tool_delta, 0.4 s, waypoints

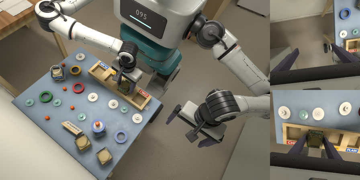R 17 738 405, -1 100 0, -80 -1 60, 66. L 240 617 155, 0 100 0, -80 0 60, 128. Base. Camera 800, 8 88 46, 100 -9 0

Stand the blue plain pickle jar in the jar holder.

R508515429500500504506 L500500500 B500500500
